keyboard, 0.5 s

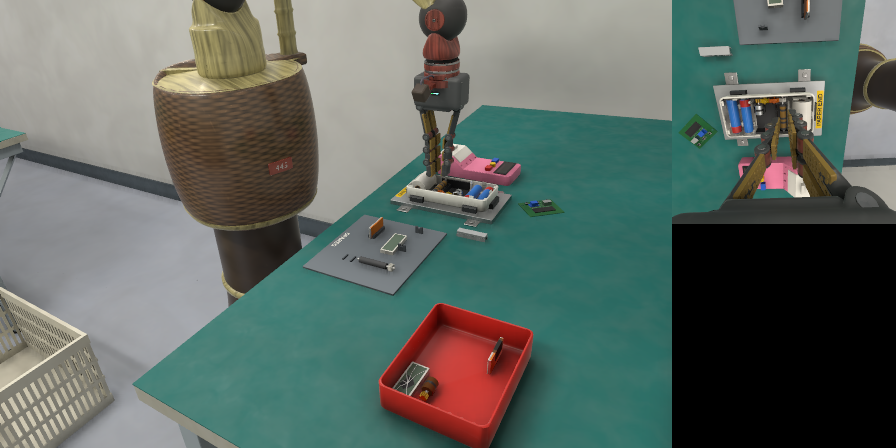R 170 407 954, -1 100 0, -83 -1 56, 13. Base. Camera 482, -4 48 88, 100 9 0

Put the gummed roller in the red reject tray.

> d1 f31 s1
